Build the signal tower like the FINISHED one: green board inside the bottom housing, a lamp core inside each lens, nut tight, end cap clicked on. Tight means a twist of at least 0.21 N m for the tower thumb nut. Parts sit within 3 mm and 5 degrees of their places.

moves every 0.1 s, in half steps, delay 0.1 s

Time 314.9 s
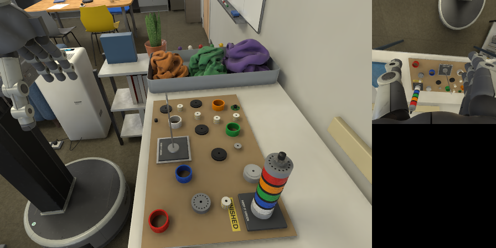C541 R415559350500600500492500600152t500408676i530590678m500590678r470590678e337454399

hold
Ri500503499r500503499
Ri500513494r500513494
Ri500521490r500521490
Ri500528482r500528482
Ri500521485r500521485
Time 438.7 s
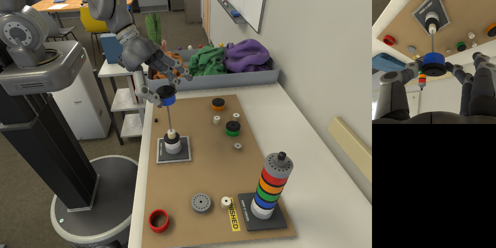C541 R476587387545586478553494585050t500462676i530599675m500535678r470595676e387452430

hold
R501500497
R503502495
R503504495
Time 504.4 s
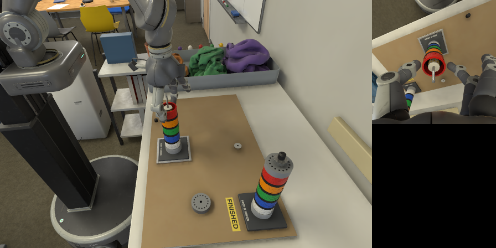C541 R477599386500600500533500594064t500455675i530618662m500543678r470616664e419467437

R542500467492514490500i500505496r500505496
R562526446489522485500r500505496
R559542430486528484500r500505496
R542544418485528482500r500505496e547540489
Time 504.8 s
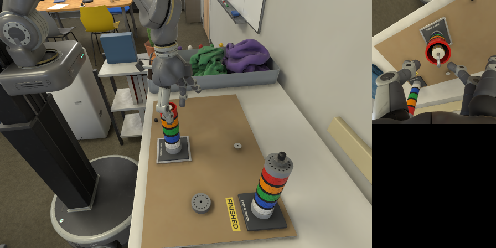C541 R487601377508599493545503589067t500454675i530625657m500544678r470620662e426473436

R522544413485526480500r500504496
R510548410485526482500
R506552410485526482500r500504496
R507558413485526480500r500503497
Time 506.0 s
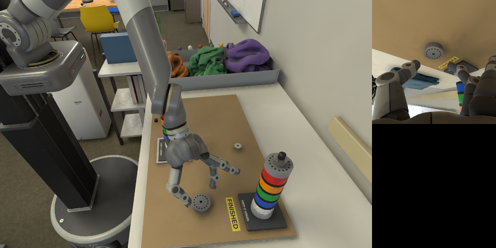C541 R499635331527587459584500555067t500454675i530625657m500544678r470618663e445498412

R499500498499500498500r500503497
hold
Rr500505496
Rr500506495
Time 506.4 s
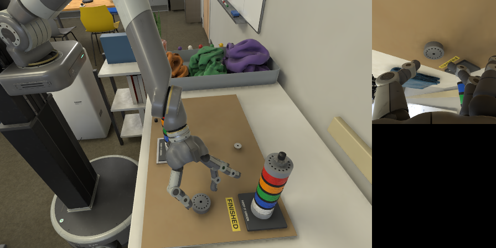C541 R499636331527587458584500554067t500454675i530625657m500544678r470615665e445498409

hold
Rr500505496
R500504500r500505496
R500518500
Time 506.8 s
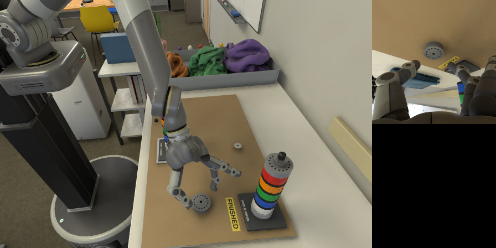C541 R499636331527587458584500555067t500454675i530625657m500544678r470619662e445498409

R498530501r500504497
R497534499
R500530500m500499500
R501526502t500503500i500499501m500495499r500499500
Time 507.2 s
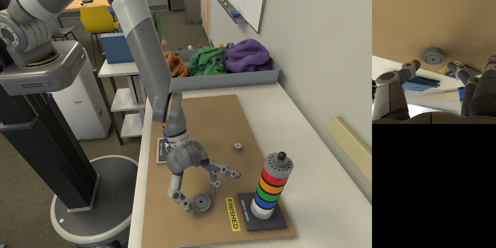C541 R499642331527587458584500554067t500454675i530625657m500544678r470624658e445501403

R501520502i500500499m500496500r500501499
R500510500t500504500i500499500m500495499r500499501
Rt500500501i500500499m500500501r500502499
Rt500502500m500497500r500500501
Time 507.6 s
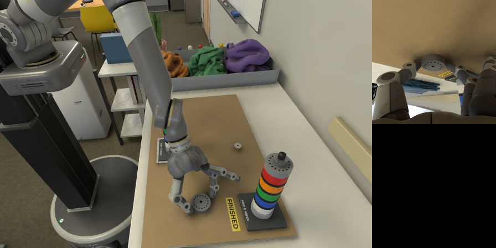C541 R499646331527587458584500555061t500456675i530621661m500540677r470624657e445503401

Rt500506499i500501499m500492499r500494505
Rt500510499i500498502m500486498r500492507
Rt500511498i500494504m500485497r500490508
Rt500511499i500494505m500487498r500493505
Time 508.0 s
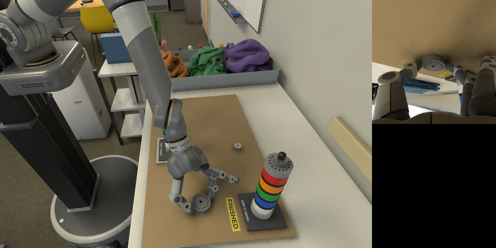C541 R499646331527587458584500555052t500459675i530617664m500535677r470617664e445503401

Ri500493505m500486497r500494504
Ri500492505r500497502
Ri500492505
R499496498t500510498i500492505r500502498
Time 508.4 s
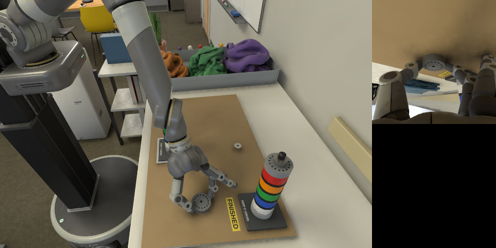C541 R499645331528587458584500555051t500461676i530613666m500535678r470606672e444503400

R497478499i500492505
R495458504i500492505r500503498
R488440521500494500500i500493504
R482426535500488500500
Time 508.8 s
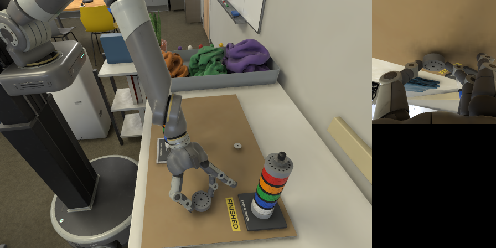C541 R498639332528587459583500555051t500461676i530604672m500535678r470603673e441495404

R476420542500488500500i500495502m500485497
R477418550500486500500
R480418555502484499500i500497501
R480420555502484499500i500496502
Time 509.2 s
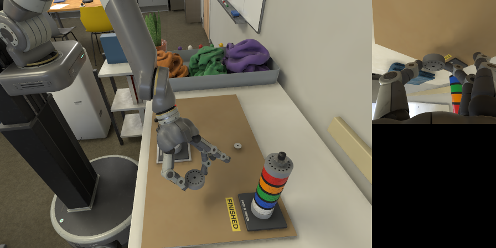C541 R494621342533586462577499564051t500461676i530598675m500535678r470605672e429478409

R479422558503484501500
R480424561503484501500
R479426564502484499500e444450567
R477428563500486500500e441456570
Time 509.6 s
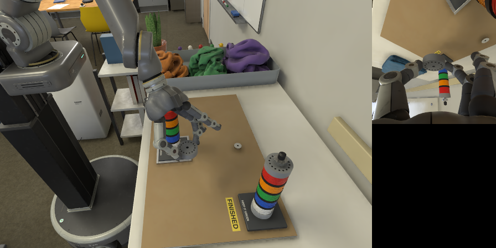C541 R489604355538587467568498573051t500461676i530595676m500535678r470605672e415465421

R475428565500486500500e434458566
R473432564502486499500e427462554
R475440557502490499500e427466539
R477446552501492502500e427472528
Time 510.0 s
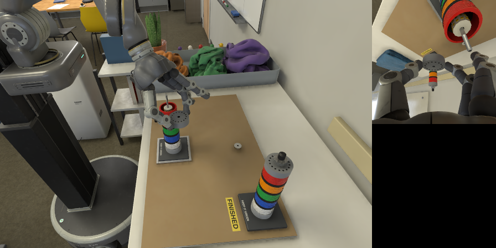C541 R483588369542586472560496580051t500461676i530595677m500535678r470605672e399456432

R476454554501490502500e426476518
R471466560500486500500e423480504
R473482558502486499500e437484494
R480502542503490501500e466492492
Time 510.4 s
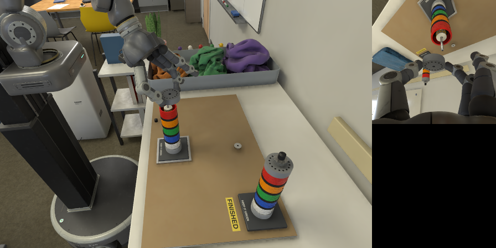C541 R478579382545586476552496585051t500461676i530595677m500535678r470605672e382451433

R490514527501494502500
R497510511
hold
R500500500
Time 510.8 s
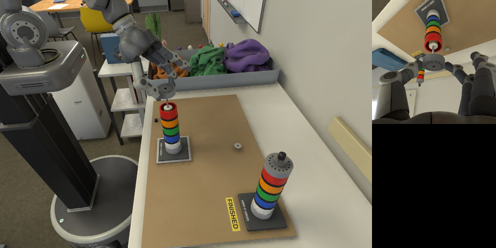C541 R475581387545587478549496587051t500461676i530595677m500535678r470605672e381451432

hold
hold
hold
R497502499501500497500
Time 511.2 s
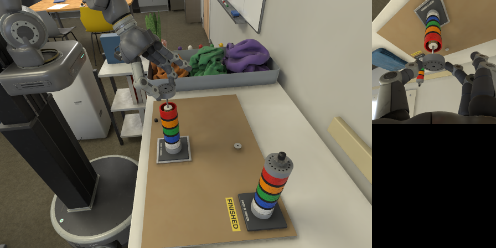C541 R476581387545587479549496587051t500461676i530595677m500535678r470605672e381451433

R499504496
R499506498
R501508502
R500510500
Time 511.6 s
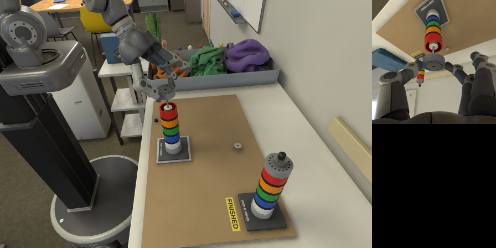C541 R475582386546586479549495587051t500461676i530595677m500535678r470605672e382451432

R499510498
R500506500
hold
hold
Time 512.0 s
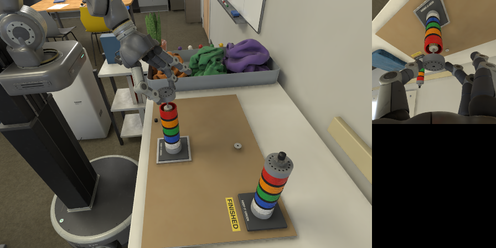C541 R475584386546586479549495587051t500461676i530595677m500535678r470605672e383452431

hold
R499514498
R499528498
R499534498
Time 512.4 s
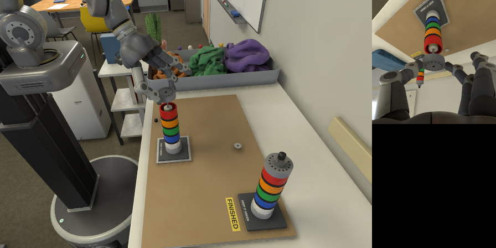C541 R475586386546586479549495587051t500461676i530595677m500535678r470606672e386452430

R501534502498500501500t500507499m500489498r500502499
R499528504496500501500t500502499m500496499r500501500
R501522504494500502500t500499500m500501500
R501512502t500498500m500502500
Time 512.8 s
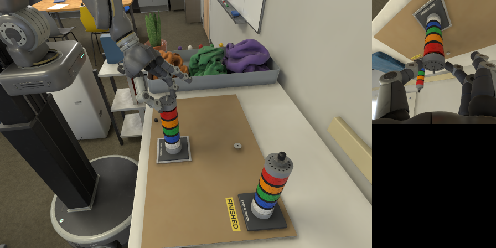C541 R475593387545586477549497587052t500460676i530595677m500536678r470607671e392454428

Rt500497500m500503500
Rt500496500m500504500
Rt500495500i500515492m500506500r500509494
Rt500497500i500520488r500507495
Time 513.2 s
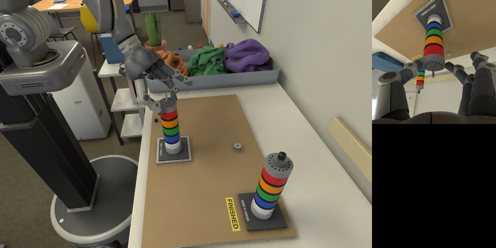C541 R475594387545586476549498587057t500458676i530595677m500538678r470605672e392454428

Ri500521487r500514490
R498498501i500516489r500509493
R487492506i500512491
R477488514i500508494r500505496
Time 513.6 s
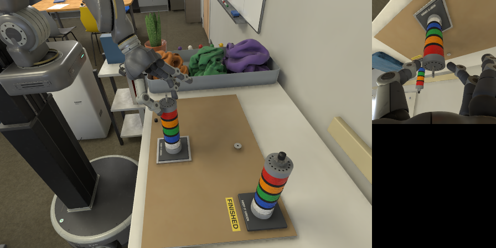C541 R475593387545586476549498587064t500455676i530619662m500543678r470615665e391453429

R477486514r500505496
R495488504498496501500i500502498r500505496
R518490492496490499500r500505496
R527488485497488499500r500505496
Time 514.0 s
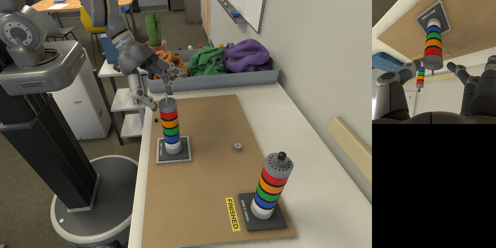C541 R472590389546586476547499588064t500455676i530624658m500543678r470619662e387452430

R527486485497488499500r500505495
R525488487497488497500r500504496
R527494491497490497500r500504496
R528496489497490497500
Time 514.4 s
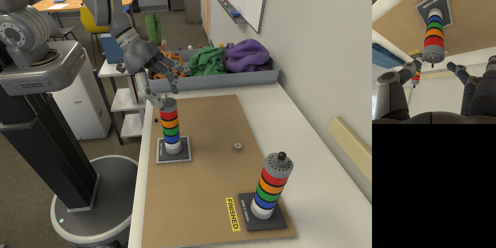C541 R477588386548585478540501592064t500455676i530624657m500543678r470621661e388453426

R526496489497490497500
R523496492497490499500
R525496492497490499500
R525498492497490497500
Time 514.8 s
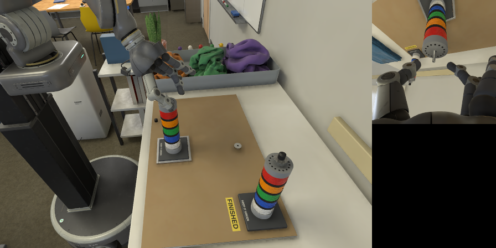C541 R483588384551584480533502595064t500455676i530624657m500543678r470621660e389454420

R532500489497488497500
R550506485496480499500
R565516485495472504500t500506500m500494500r500504497
R567526486497472511500t500512500m500488500
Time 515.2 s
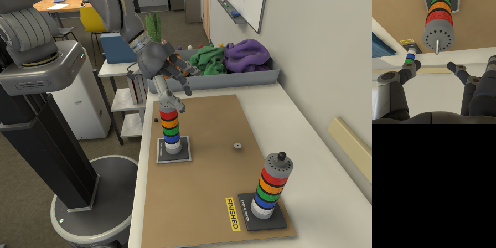C541 R491588381554582484522505597064t500455676i530624657m500543678r470621660e393456413

R560530491497474518500m500488500
R558538498497474522500t500502500i500499500m500496499r500501499
R557550500497474524500t500506499i500495504m500492498r500497503e580548486
R560564503497476524500t500501500i500501499m500498500r500500499e585558482
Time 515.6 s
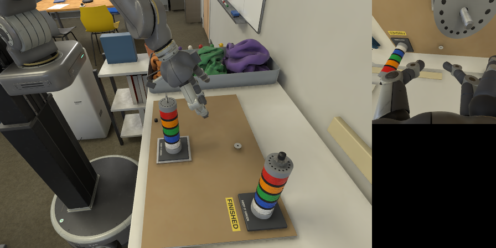C541 R505595380546589493500509600044t500465676i530624657m500532678r470624657e408464408

R561572505497476522500t500505499i500499501m500493499r500498501e588568486
R561576511497474522500t500502500i500503498m500501501r500502498e588576492
R561576511497474522500t500503500i500501500m500497500r500501499
R561574511497474522500t500500501i500502499m500502501r500502498
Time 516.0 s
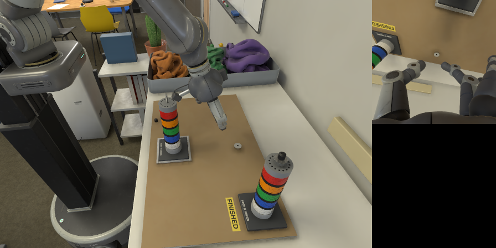C541 R518611381529596498478508597037t500467675i530623658m500528677r470622658e428479404

R558572510497474522500
R554566511497474522500r500501499
R552560510497474522500
R543548509497478518500i500502498m500501500
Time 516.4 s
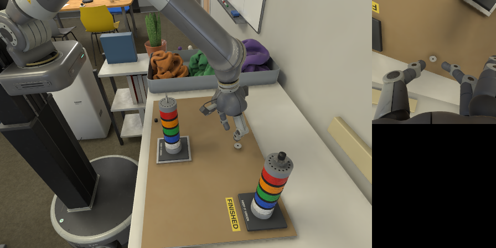C541 R532629384509600501455503589039t500467676i530623658m500529678r470624657e448508405

R532536506498484513500
R516518505498490507500
R505506503
hold
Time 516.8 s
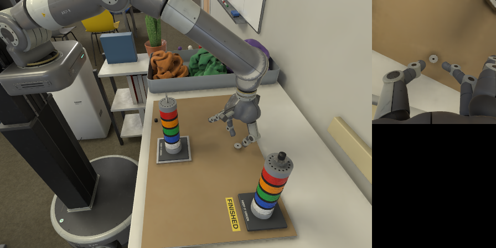C541 R537636385499600500445500584039t500467676i530623659m500530678r470625656e453519406

hold
hold
hold
R500514500
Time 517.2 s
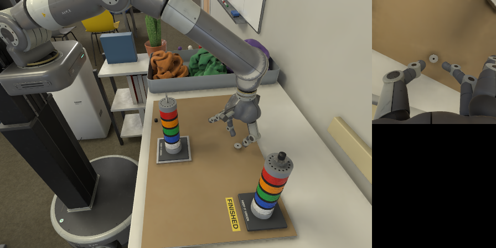C541 R537636385500600500445500584040t500467676i530623659m500530678r470625656e453519406

R500530500
R500536500
R500532500t500504500i500502498m500497500
R499528498t500503499i500501499m500496499r500499501
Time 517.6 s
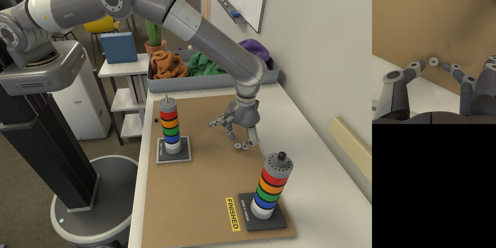C541 R537642385500600500445500584039t500467676i530623659m500530678r470625656e454522406

R502520499t500504500i500502498m500497500r500500501
R500512500t500503499i500502498m500497499
Rt500505499i500499500m500493499r500496504
Rt500501500i500503498m500498500r500499501
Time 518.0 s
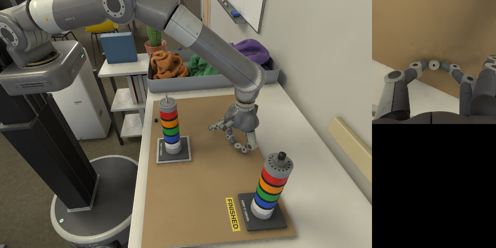C541 R537646385500600500445500584031t500471675i530621660m500525677r470624657e455526405

Rt500504499i500501499m500495499r500498502
Rt500507499i500499501m500492498r500495504
Rt500508498i500494505m500491497r500493506
Ri500492506m500491498r500492506
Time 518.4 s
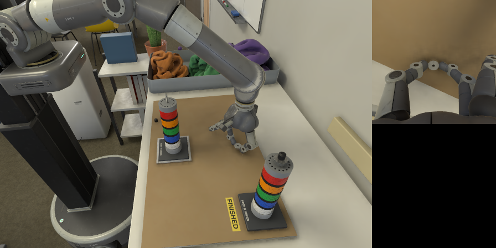C541 R537646385500600500445500584024t500474675i530619662m500521677r470621661e455526405

Rt500507499i500492506r500492506
Ri500494505r500492506
Ri500494504m500491497r500492505
R500498500t500507498i500496502m500490497r500492505
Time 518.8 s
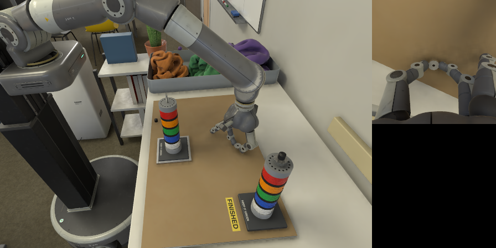C541 R537646385500600500445500584023t500475675i530611668m500521677r470612668e455526405

R500482500i500498501r500495503
R496462501t500507498m500489497r500494503
R479444501500502500500
R458432501r500495503
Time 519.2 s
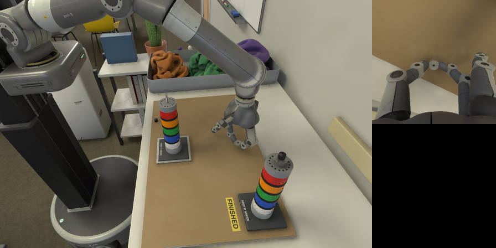C541 R537640385500600500445500584022t500475676i530603673m500521677r470604672e454522405

R444426502r500495503
R437424502501502502500e456404508
R437424502r500498501e453410511
R437424502e448416509
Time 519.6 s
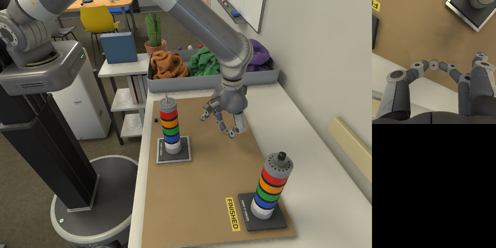C541 R524624385501600500447501585022t500475676i530603673m500521678r470598675e446502406

R435424501501502502500e444420508
R435422501e442426509
R437422500e440430509
R437424500e439436512
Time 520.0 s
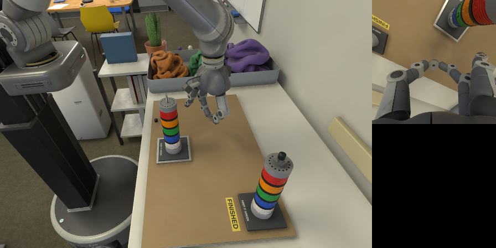C541 R508605386501600500447501585022t500475676i530603673m500521678r470598675e429479408

R435426501
R433426501501502502500
R433426501
R431430502
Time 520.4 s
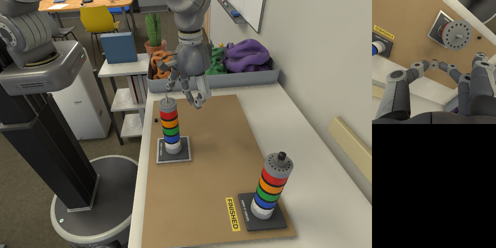C541 R495590386501600500448501585022t500475676i530603673m500521678r470598675e418469411

R429442501501502504500
R430458500
R445486499501502502500
R462508500
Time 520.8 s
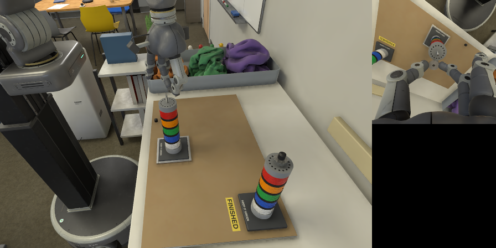C541 R480579386501600500449501586022t500475676i530603673m500521678r470598675e402459415

R481512500
hold
hold
hold
hold
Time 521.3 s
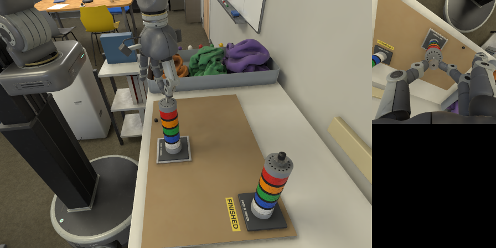C541 R476581386500600500449500586022t500475676i530603673m500521678r470598675e399457415

R500502500
R500504500
R500506500
R500508500
R500510500
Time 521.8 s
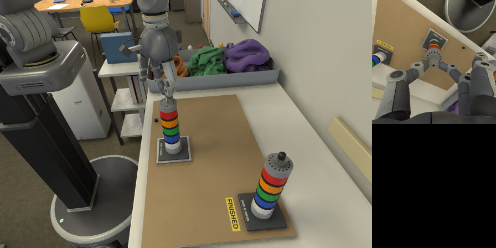C541 R476582386500600500449500586022t500475676i530603673m500521678r470598675e400458415

R500510500
R500508500
hold
hold
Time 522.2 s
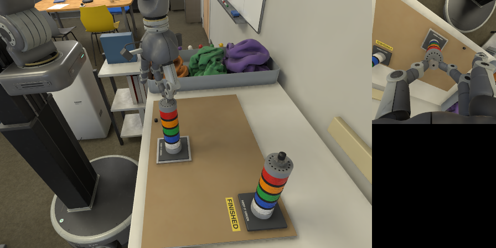C541 R476584386500600500449500586022t500475676i530603673m500521678r470598675e400458415

hold
R500506500
R500514500
R500518500
R500516500
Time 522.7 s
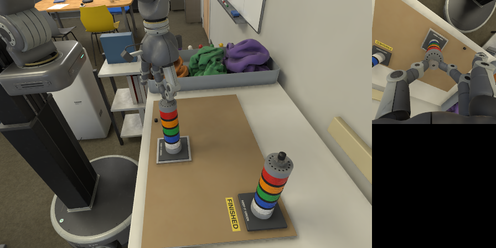C541 R476586386500600500449500586022t500475676i530603673m500521678r470598675e402459414

R500512500
R500508500
R500504500
hold
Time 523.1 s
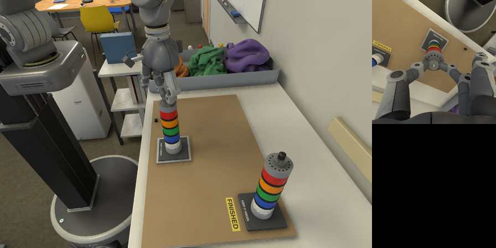C541 R476588386500600500449500586022t500475676i530603673m500521677r470598675e403459414

R500502500
hold
R500502500500506500500
R500502500500542500500
R500502500500582500500
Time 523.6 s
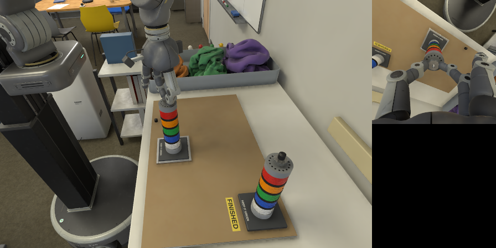C541 R477588386500600500455500589022t500475676i530603673m500521677r470598675e403459414

R500502500500600500500
R500502500500606500500
R500502500500608500500
R500502500500606500500
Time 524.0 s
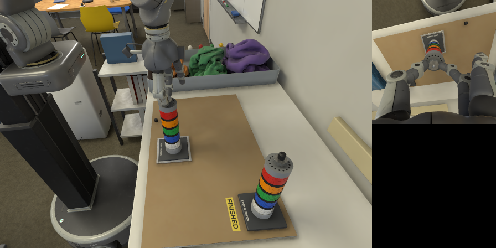C541 R477588386500600500529500596022t500475676i530603673m500521677r470598675e404459417

R498502501500606500500
R498502501500606500500
R498502501500606500500e511504526
R500500500500606500500
